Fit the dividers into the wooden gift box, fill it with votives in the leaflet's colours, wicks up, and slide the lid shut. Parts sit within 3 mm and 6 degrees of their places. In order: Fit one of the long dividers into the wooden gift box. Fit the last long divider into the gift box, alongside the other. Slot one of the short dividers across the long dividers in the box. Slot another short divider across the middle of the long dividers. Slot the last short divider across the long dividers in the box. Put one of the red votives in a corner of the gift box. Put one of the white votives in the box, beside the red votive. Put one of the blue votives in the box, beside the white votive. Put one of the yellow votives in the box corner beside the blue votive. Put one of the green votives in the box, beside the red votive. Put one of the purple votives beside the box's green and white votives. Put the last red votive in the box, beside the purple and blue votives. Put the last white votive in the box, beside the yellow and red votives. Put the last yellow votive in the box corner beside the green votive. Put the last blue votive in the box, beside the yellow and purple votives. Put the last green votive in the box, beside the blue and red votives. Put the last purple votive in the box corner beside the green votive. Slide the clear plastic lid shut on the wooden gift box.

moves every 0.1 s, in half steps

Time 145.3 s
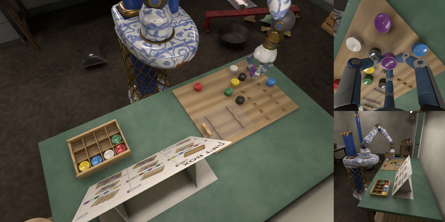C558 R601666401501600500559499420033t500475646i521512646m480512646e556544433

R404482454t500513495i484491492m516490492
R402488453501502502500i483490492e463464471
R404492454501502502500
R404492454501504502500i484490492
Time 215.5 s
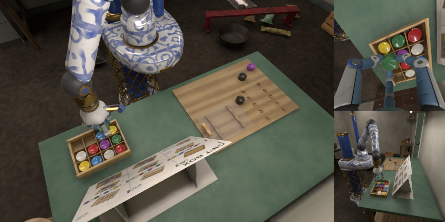C558 R438663330500600500456500410032t500476645i521512646m479512646e472536371

R417508469498512501500
R433508475499512502500
R449510481499512502500
R470510488500510500500
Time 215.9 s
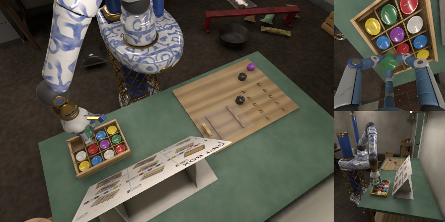C558 R425665325500600500448500415032t500476645i521512646m479512646e465543366

R486508494500506500500
R495504497
hold
hold
hold
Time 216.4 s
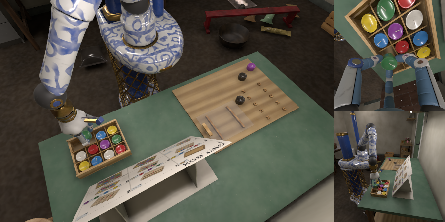C558 R424666324500600500446500416032t500476645i521512646m479512646e464544365

R502506501
R502514501499500502500
R500520500
R500522500
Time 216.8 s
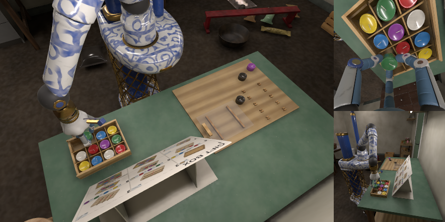C558 R424669324499600500446499416032t500476645i521512646m479512646e464545364

R500520500
R500514500e504512491
R500506500e505506495
hold
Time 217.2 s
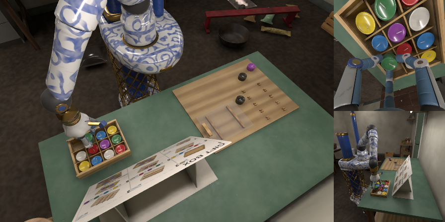C558 R424672324499600500446499416032t500476645i521512646m479512646e464548362

Rm517489491
hold
Rt500511496i487492494m513492494
Rt500504498i495497498m505497498
Rt500499500i501500500m500501500
Rt500499500i501501500m499501500
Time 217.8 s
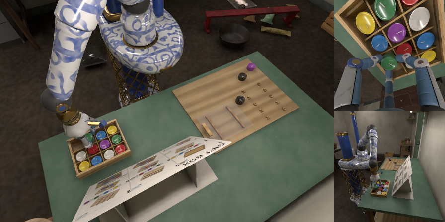C558 R424672324499600499446499416034t500474646i522512646m478512646e464547362

Rt500498500i501501500m499501500
Rt500498500i502501500m498501500
hold
hold
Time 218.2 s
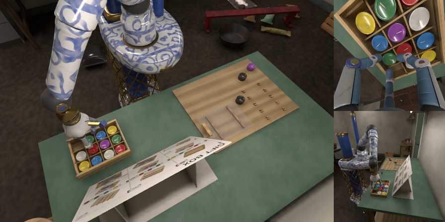C558 R424672324499600499446499416039t500472646i524514646m476514646e464547362

R500498500t500499500i502501500m498501500
R500490500t500499500
R502480501502500499500t500498500
R507472510505500503500t500498501
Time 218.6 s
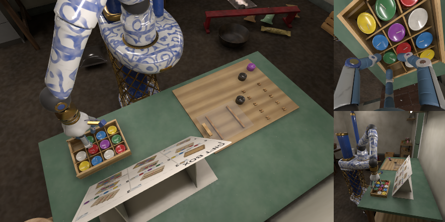C558 R425670325499600500446500416042t500471646i526514646m475514646e464546363

R512470520510502506500m499501501
R520480536517502508500
R527490546521500509500i501501500
R528500542523500508500
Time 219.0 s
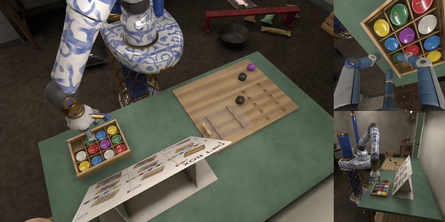C558 R428665332494599510446505416045t500469647i526515646m473515647e473544364

R521504531522500511500
R512506520517500508500
R505506509512502505500
R501504504
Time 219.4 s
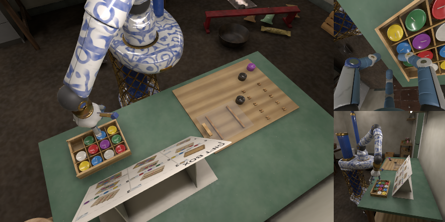C558 R431666337489597522445512418045t500469647i527515646m473515647e479547362

R502502499
hold
hold
R501512502
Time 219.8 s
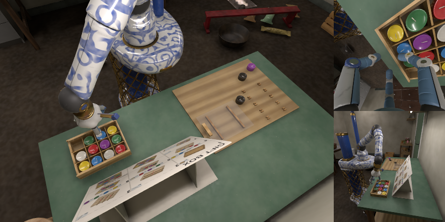C558 R431667337489597523445513418045t500469647i527515646m473515647e480547362

R501524502
R500526500
R500522500
R501516502
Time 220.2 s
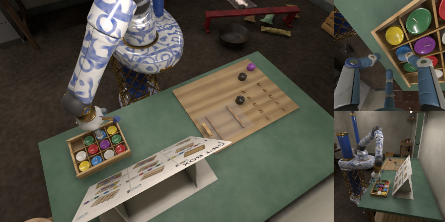C558 R431672337489597523445513418045t500469647i527515646m473515647e479550360

R500508500
R499504502i500500501
R497502505
R498502507
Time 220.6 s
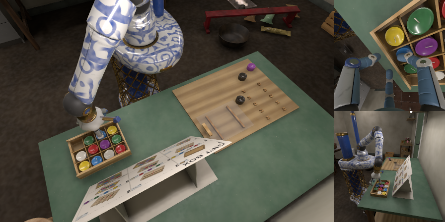C558 R431673338489597523445513418044t500469647i525514646m473515647e479551360

R500502506
R499502504i502502502
R499502504i503502502
R499502504i504502502
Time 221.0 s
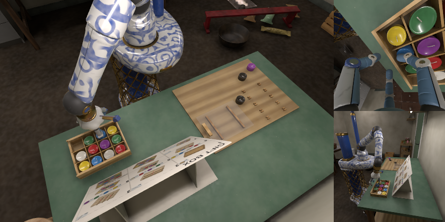C558 R431673339489597522445513418043t500469647i524514646m473515647e478550360

R499502504i505503502
R499502504
R499502504i506503502
hold
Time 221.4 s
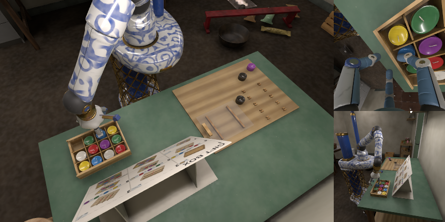C558 R431673339489597522445513418044t500469647i524515646m473515647e478550360

Ri506503502
R501494502i506503502
R501484502i507503502
R501474502i504501501
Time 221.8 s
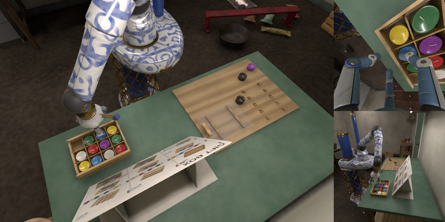C558 R431671340489597523445513418048t500469647i529517648m473515647e479549361

R500470500i498499499
R500480500i496498499
hold
R500498500i498499499
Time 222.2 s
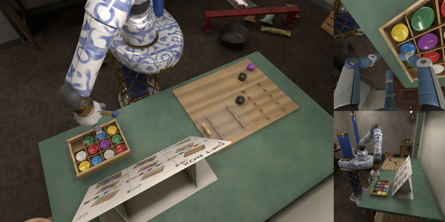C558 R431667340489597523445513418046t500469647i527516647m473515647e479546363

hold
R502498499t500498500i501501500m498501500
R511494503t500497500i502501500
R523490508498498499500
R543488513
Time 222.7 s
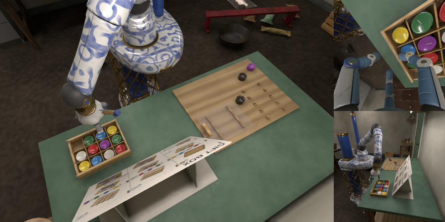C558 R433666340489597522445512417049t500467647i528516647m472516647e481544364

R563490518498500499500
R583492523498502499500
R597492529497500497500
R606492531497500497500e556472545
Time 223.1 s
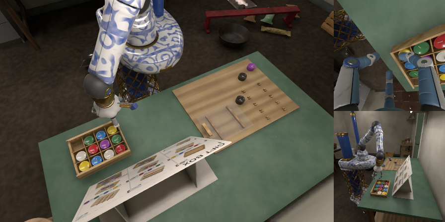C558 R450664345490598520445511417050t500466647i529516647m472516647e489538372

R609494532497500497500
R609496532497500497500
R607496533497502497500
R607496535497500497500
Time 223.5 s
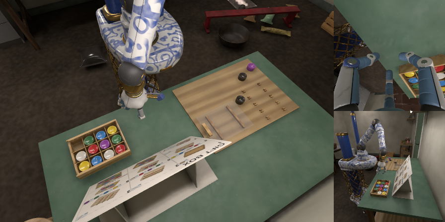C558 R473663353491598517445509417050t500466647i529516647m472516647e500533382

R608498537
R606498537497500497500
R606498537
R604498540497500497500
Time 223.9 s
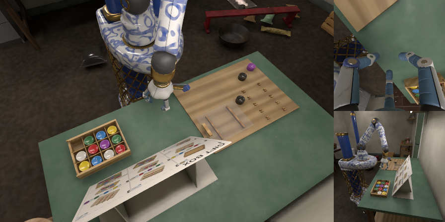C558 R496662361492599515446508416050t500466647i529516647m472516647e509530393

R606498539497500497500
R605498541497500497500
R605498543497500497500e537500552
R603498544497500497500e537504552
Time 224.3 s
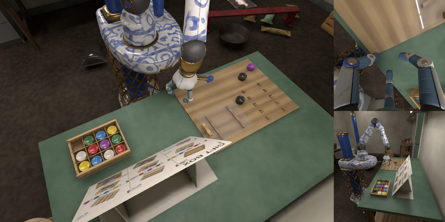C558 R518662370493599512446506416050t500466647i529516647m472516647e517530405

R602500544497500497500
R602500546497500497500
R601498549497500497500
R601498551497500497500
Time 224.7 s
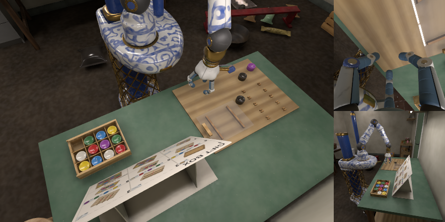C558 R540662381494599509446505416050t500466647i529516647m472516647e524531416

R599500551497500497500
R597500552497500497500
R598500554497500497500
R598500556497500497500
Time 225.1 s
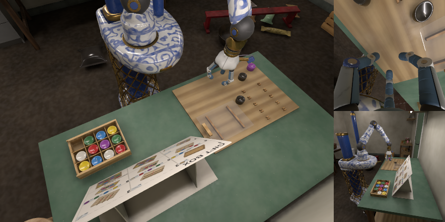C558 R561662393496600507446504416050t500466647i529516647m472516647e530535426

R598500556497500497500
R597500556495500497500e528532550
R597500556495500495500e528534550
R597502558e529538544
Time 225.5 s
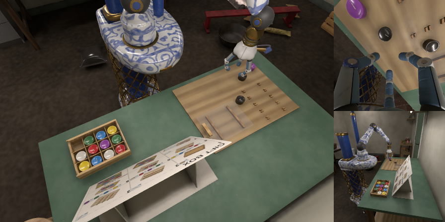C558 R582662405497600504445502416050t500466647i529516647m472516647e536542437

R595504559497500497500
R588504555497500497500
R578504549496498495500
R563506539496498495500
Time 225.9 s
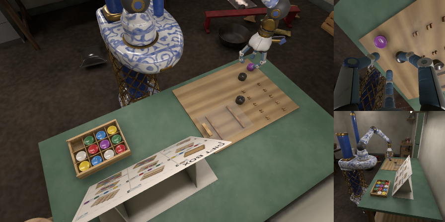C558 R601663417498600502446500416050t500466647i529516647m472516647e542552444

R548506530497500497500
R530506519
R515506508499500498500
R505504503
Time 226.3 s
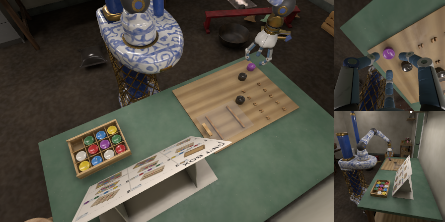C558 R608665422499600500446500416050t500466647i529516647m472516647e545557446

R501500502499500498500
hold
hold
hold
hold
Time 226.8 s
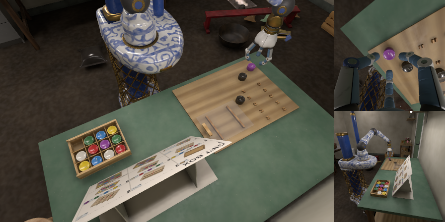C558 R608665422500600500446500416050t500466647i529516647m472516647e545556447

R496520499
R494540500
R494550500
R498546499
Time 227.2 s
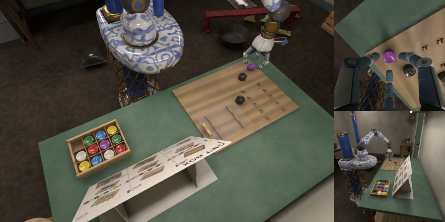C558 R607672422500600500446500416050t500466647i529516647m472516647e546560446

R498536499
R500522500
hold
hold
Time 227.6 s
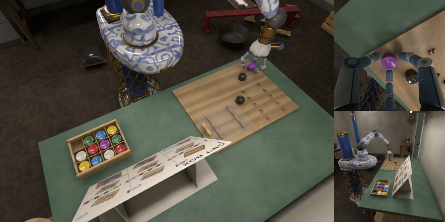C558 R607677422500600500446500416050t500466647i529516647m472516647e548563446

hold
Rt500506500i495497500m505497500
R500500500
Rm505497500
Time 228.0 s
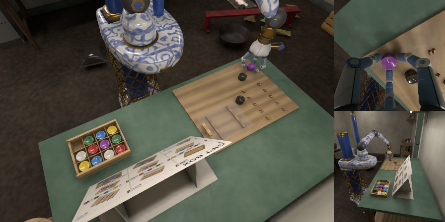C558 R607677422500600500446500416041t500471647i525514647m475514647e548563446

Rm502499499
Rt500508497i490495496m510494496
Rt500503500i498499500m502499500
Rt500506498i492496497m507496497
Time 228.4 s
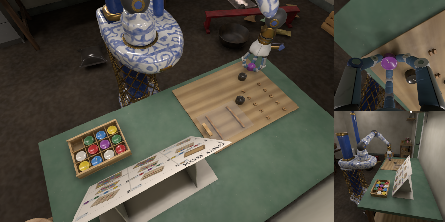C558 R607677422500600500446500416035t500474646i522513646m478513646e548563446

Rt500512496i484491493m516491493
Rt500518492i478487488m522487488
Rt500515493i481488490m519489490
R500492500t500513495i483490492m517491492
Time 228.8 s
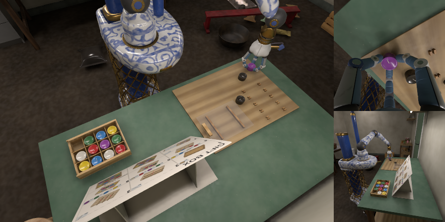C558 R607677422500600500446500416032t500475646i521512646m479512646e548563446

R500480500t500512495i485491493m515492493
R490468494t500511496
R476460488i486491494m514492494
R454460475t500510496
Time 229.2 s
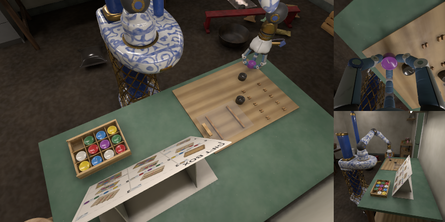C558 R604670420501600500446500416033t500475646i521512646m479512646e545557446

R429468460i486492494m513493494
R413478449i487492494e466444482
R406484447t500510496m512493494
R404488446t500509496i487493494
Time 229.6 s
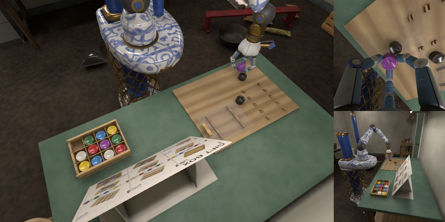C558 R585665410501600500446500416033t500475646i522512646m479512646e538545442

R404490446m512494495
R405492448
R405494448t500511496i485492493m514493494
R404496446t500513495i484491492m516492492
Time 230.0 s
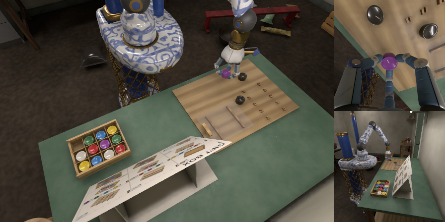C558 R565664398501600499446500416033t500475646i521512646m479512646e531536433

R404496446501500502500i483490492m516491492
R403496448
R403496448
R405496448
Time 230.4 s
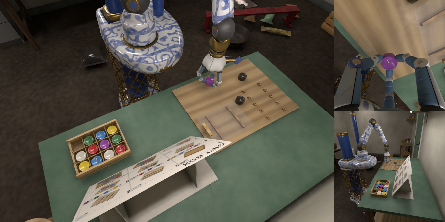C558 R545663386501600500446500416033t500475646i521512646m480512646e523530421

R405498450
R403498450
R403498448
R403498450
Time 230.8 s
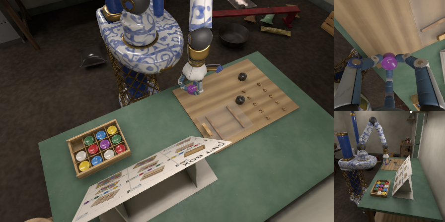C558 R524662375501600500446500416033t500475646i521512646m480512646e514526410

R401500451t500512495i484491492m515492493
R401498451e463498456
R403498450e463500456
R404500452e459502455
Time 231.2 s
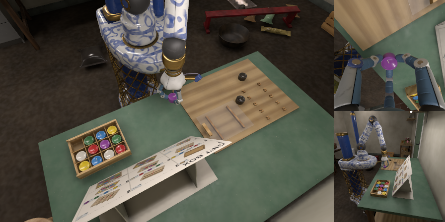C558 R504662364501600500446500416033t500475646i521512646m480512646e504525399

R402500453501500502500e457504456
R401500451e455506457
R402500453
R402500453
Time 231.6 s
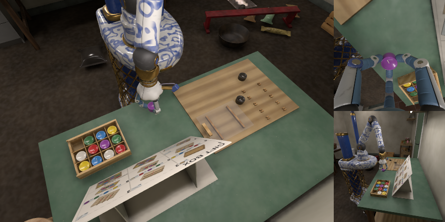C558 R483662353501600500446501416033t500475646i521512646m480512646e494526389

R402498453
R400498453
R402500454
R402502454
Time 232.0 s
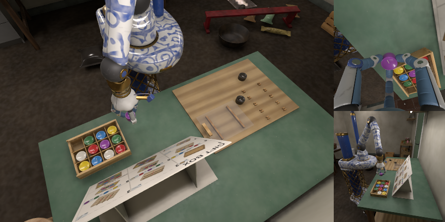C558 R462662342501600500446501416033t500475646i521512646m480512646e483529381

R402500454i484490492m516491492
R400500455499500502500
R400502455
R402502454
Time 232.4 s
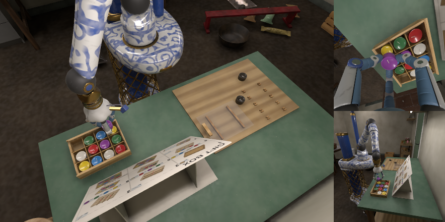C558 R441663332501600500446500416032t500475646i521512646m480512646e473535373

R402502454
R405504458
R412506460
R426508466501500502500
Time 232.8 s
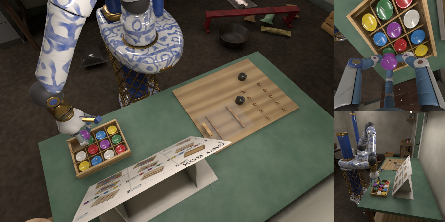C558 R421664323501600500446501416032t500475646i521512646m480512646e462543366

R441508475
R462508482
R478508489e493516490
R491506496
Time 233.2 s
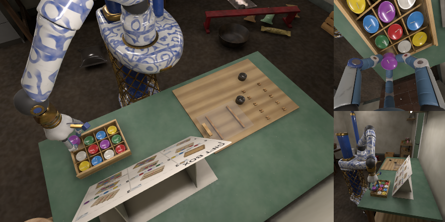C558 R414666319500600500446501416032t500475646i521512646m480512646e458549362

hold
R500500500498500501500
hold
hold
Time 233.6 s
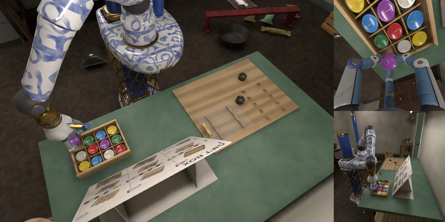C558 R414666319500600500446500416032t500475646i521512646m480512646e457549362

R500506500
R499514498
R499520498
R500524500498500501500
